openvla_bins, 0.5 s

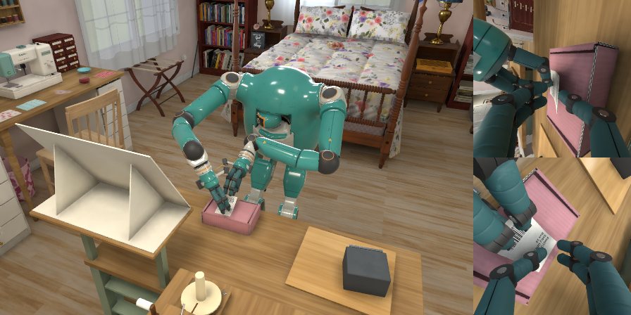R -46 180 1240, 44 88 19, 28 6 -96, 14, tips 0 -16 146, 12 15 147, -12 15 147. L -26 133 1291, -39 83 -41, 17 50 85, 15, tips 0 17 145, 12 -15 146, -12 -15 146. Base. Camera 884, 1 -85 -52

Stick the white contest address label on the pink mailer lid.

128 135 134 128 128 128 29 128 128 128 128 128 128 128 128 128 128 128 128 128 128 128 31 128 128 129 128 128 128 128 128 128 128 128 128
